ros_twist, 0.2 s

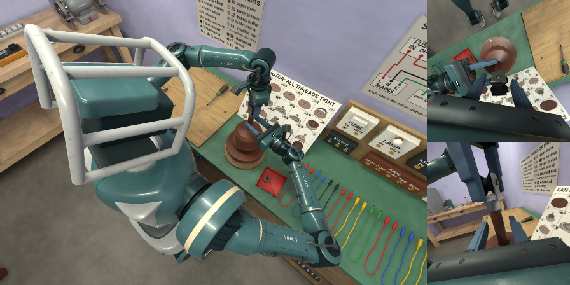R 451 -52 262, 15 99 0, 99 -15 0, 44. L 453 -43 332, 0 0 -100, 60 80 0, 52. Base. Camera -10 -288 928, 36 37 -85, 67 -74 -3

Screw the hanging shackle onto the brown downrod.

right_twist: {linear: {x: -0.028, y: -0.188, z: 0.001}, angular: {x: 0.00, y: 0.00, z: 0.00}}
right_gripper: {position: 0.044}
left_twist: {linear: {x: -0.008, y: 0.020, z: 0.151}, angular: {x: 0.00, y: 0.00, z: 0.00}}
left_gripper: {position: 0.052}
cmd_vel: {linear: {x: 0.000, y: 0.000}, angular: {z: 0.00}}
